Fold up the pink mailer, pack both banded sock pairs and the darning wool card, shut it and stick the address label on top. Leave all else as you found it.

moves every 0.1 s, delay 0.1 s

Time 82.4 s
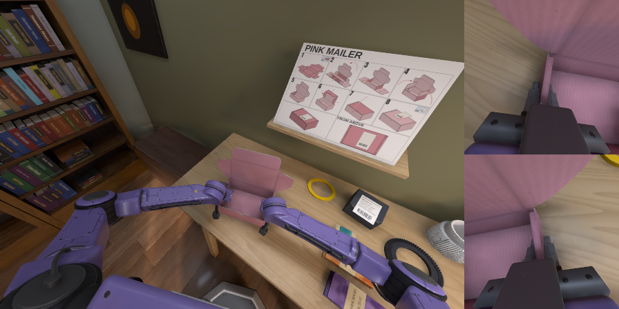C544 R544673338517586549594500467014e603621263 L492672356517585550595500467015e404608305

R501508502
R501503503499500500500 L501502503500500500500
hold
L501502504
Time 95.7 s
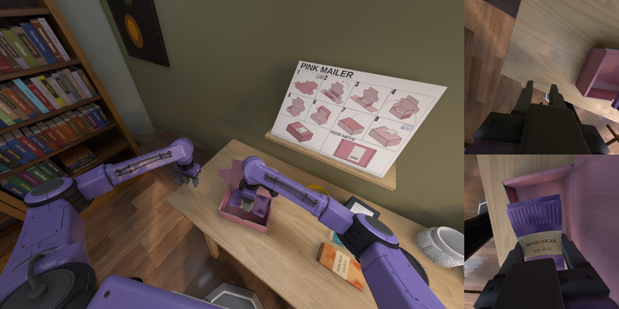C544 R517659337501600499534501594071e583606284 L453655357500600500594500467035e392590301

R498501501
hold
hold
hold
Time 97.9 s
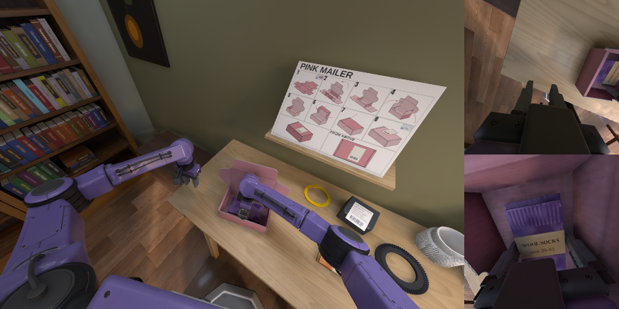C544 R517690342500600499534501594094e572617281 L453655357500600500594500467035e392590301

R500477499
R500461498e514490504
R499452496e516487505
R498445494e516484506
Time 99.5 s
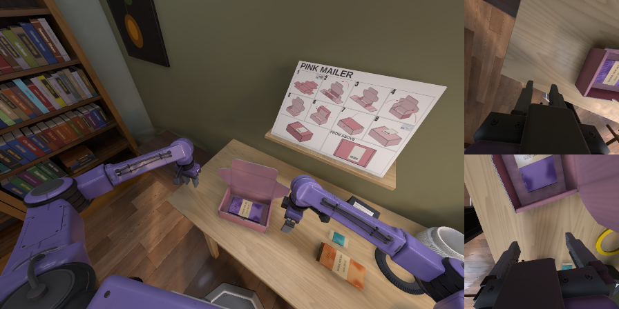C544 R558660317500600501546499589094e616605260 L453655357500600500594500467035e391590301

R562509459499506500500e533478438
R562509459499506499500
R562509459499505499500
R561509459499505500500
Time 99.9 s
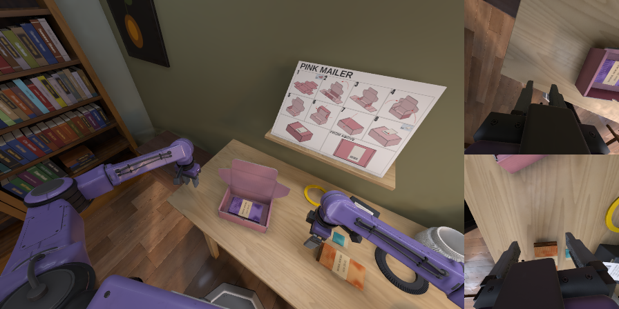C544 R578663304500600500551500586094e627599240 L453655357500600500594500467035e391590301

R561509459499505500500
R560512460500506500500
R556516463500506500500
R543529471
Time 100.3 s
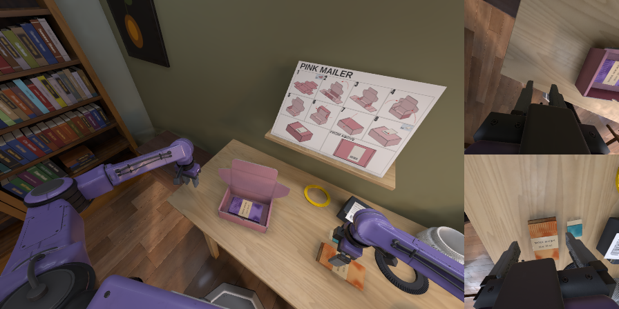C544 R597667292499600500556500583094e633586222 L453655357500600500594500467035e391590301

R527538482
R514533491
R506520496
hold
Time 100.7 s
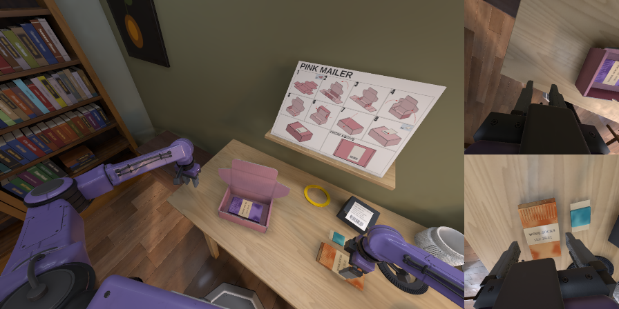C544 R606677286499600500559500581094e633582216 L453655357500600500594500467035e391590301

R500502499
hold
hold
R502515499500501499500
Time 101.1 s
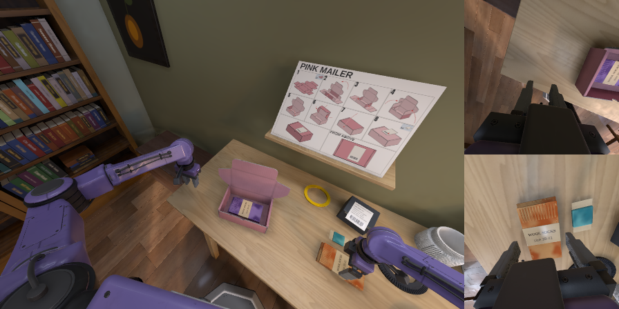C544 R607678285500600500559500581094e633583217 L453655357500600500594500467035e392590301

R504529499
R504534498
R503530499
R501522499e498513504
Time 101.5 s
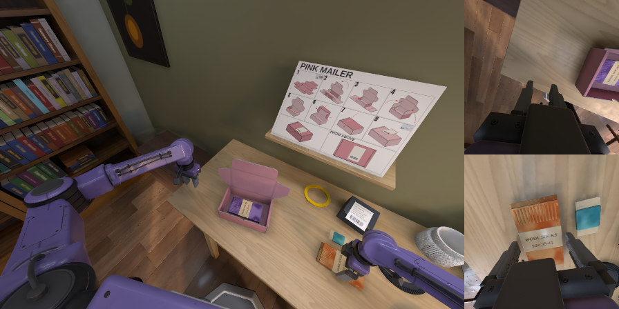C544 R607686285500600500559500581094e633586218 L453655357500600500594500467035e391590301

R500516499
R500510499
R500505500
hold
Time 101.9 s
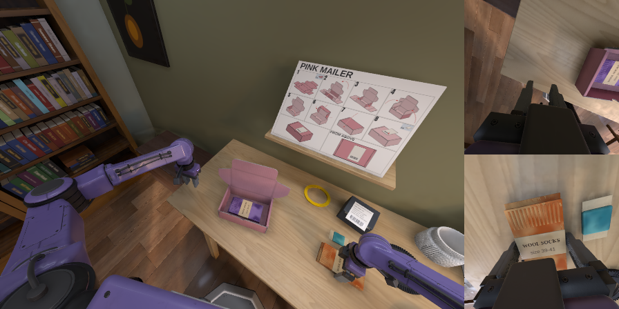C544 R608691285500600500559500581094e632589220 L453655357500600500594500467035e392590301

hold
hold
R500501500500501500477
hold
hold
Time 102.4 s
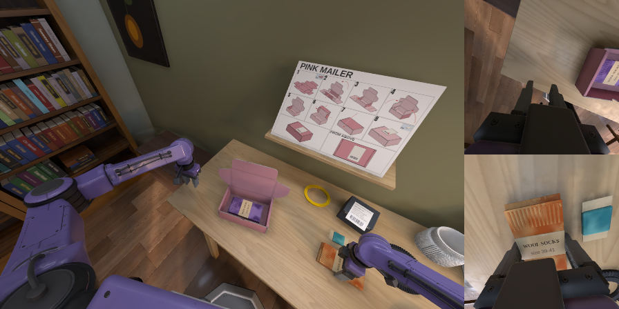C544 R608691285500600500560500580072e632589220 L453655357500600500594500467035e392590301

R500501500500500500500
R500496500500500500497
R500488500
R500475500
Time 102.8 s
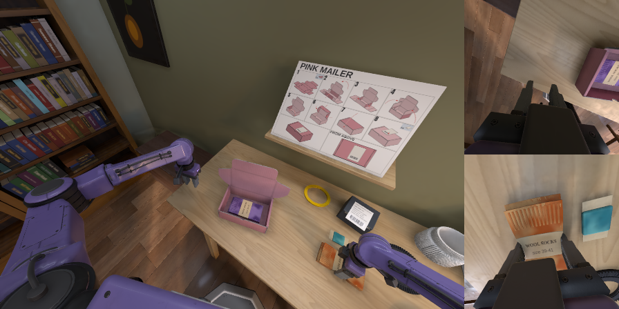C544 R608691285500600500560500580070e632589220 L453655357500600500594500467035e391590301

R500470500
R500477500
hold
R500496500
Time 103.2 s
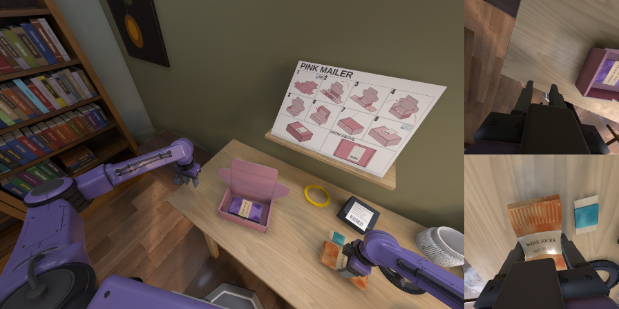C544 R608683285500600500560500580070e633585218 L453655357500600500594500467035e392590301

hold
hold
R500491499
R500480499500499500500
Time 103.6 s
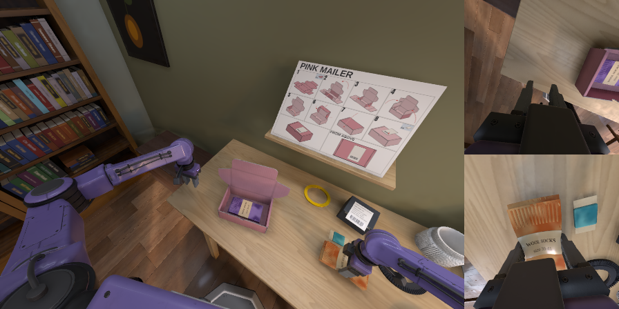C544 R608682285500600500560500580070e633585217 L453655357500600500594500467035e391590301

R500466499
R500458499
R500465500
hold
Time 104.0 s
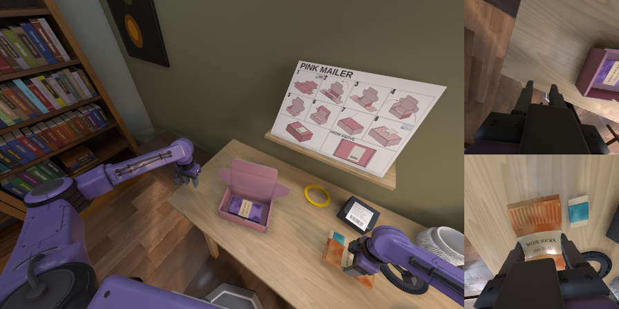C544 R608672285500600500559500581070e633580214 L453655357500600500594500467035e391590301

hold
hold
hold
hold
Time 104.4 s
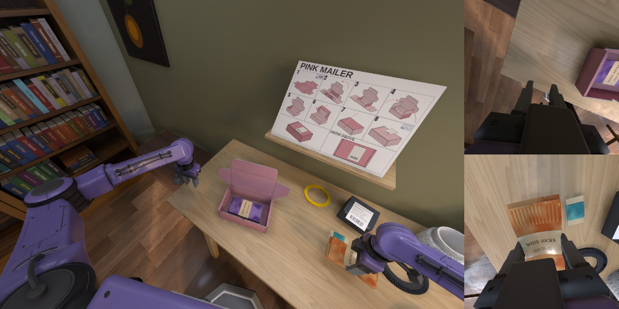C544 R608669285500600500559500581070e633578213 L453655357500600500594500467035e391590301

hold
hold
R481494513500498500500
R463487526500497500500
R447482538500495500500
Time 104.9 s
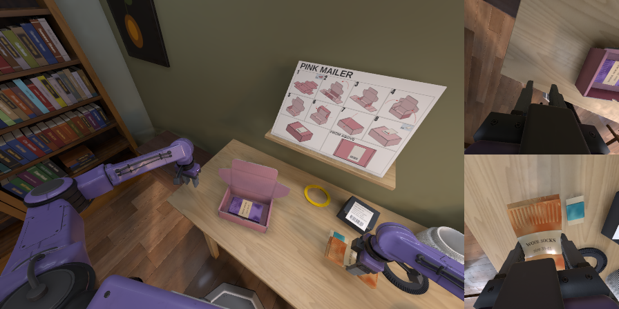C544 R607669285500600500559500581070e633579214 L453655357500600500594500467035e391590301

R442480542500495500500e495538548
R441480543500494500500
R440480542500494500500
R440480542500494500500
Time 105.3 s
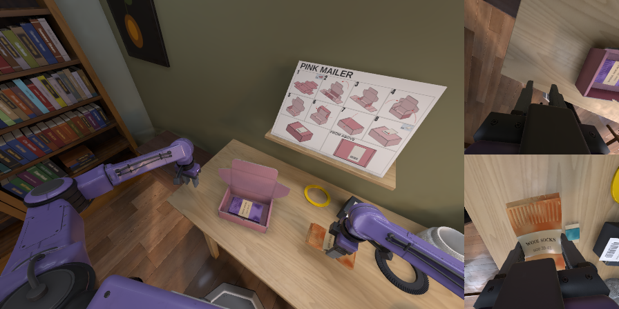C544 R590663297500600499554500584070e632590228 L453655357500600500594500467035e392590301

R440481542501494500500e476526563
R439484541501494500500e471522563
R437488540501494500500e466519562
R435493537500494500500e461516560
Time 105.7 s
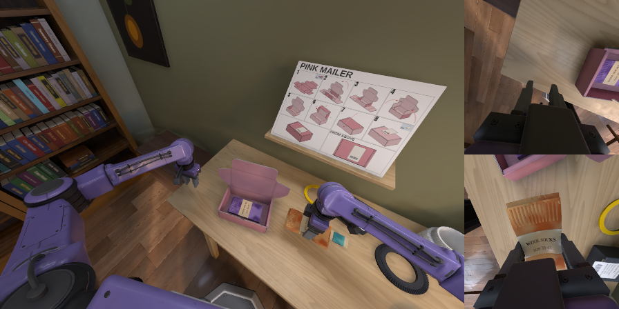C544 R570657311500600500549500587070e625598248 L453655357500600500594500467035e391590301

R433498534500494500500e456514557
R432502532500494500500e452512553
R431505531501494500500e448511548
R431506531501494500500e444509544 L500500500
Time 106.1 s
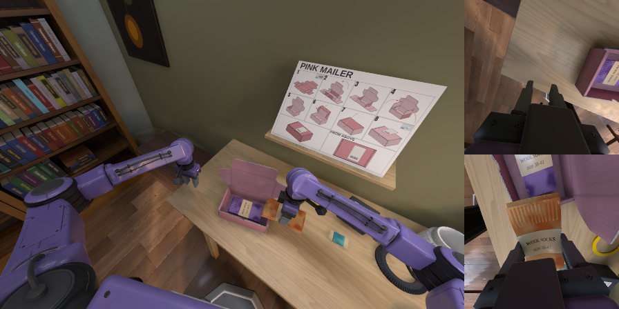C544 R550656322500600499543501590070e612603267 L453655357500600500594500467035e391590301

R431507531501494501500e441507540
R431507531501494501500e438505536
R435507529501494501500e438503530
R452504521e453502520
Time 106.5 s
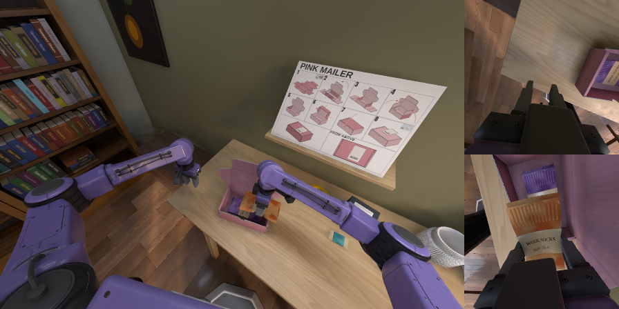C544 R528658332500600499537501593070e593606280 L453655357500600500594500467035e392590301

R473502512
hold
hold
hold
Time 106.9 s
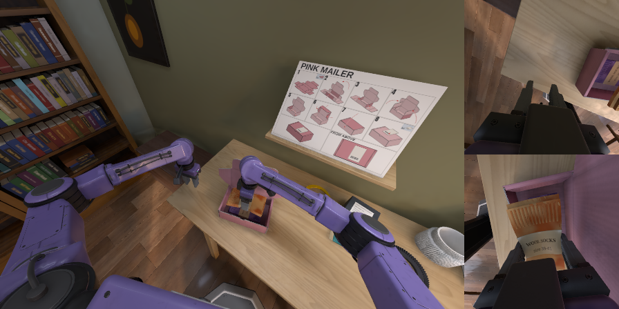C544 R516659338500600499533500594070e581606285 L453655357500600500594500467035e392590301

hold
hold
hold
hold
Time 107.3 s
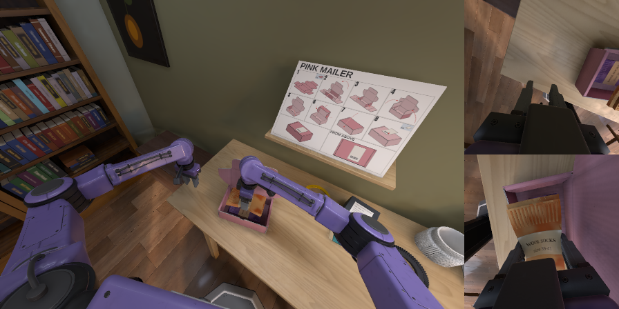C544 R516659338500600500533500594070e581606285 L453655357500600500594500467035e392590301

hold
hold
R501514503
R502528506
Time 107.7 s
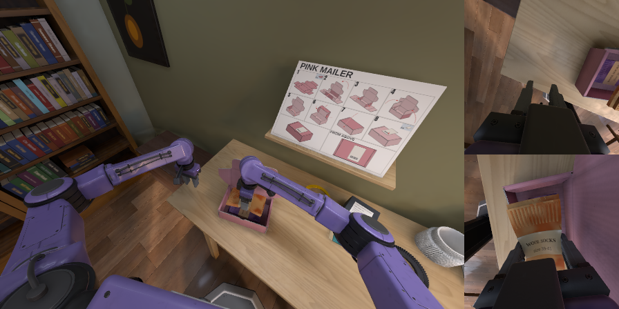C544 R515659338500600500533500594070e581606285 L453655357500600500594500467035e391590301

R503539508e490516494
R504543509e489517494
R504544508e488517493
R503542506e488515494
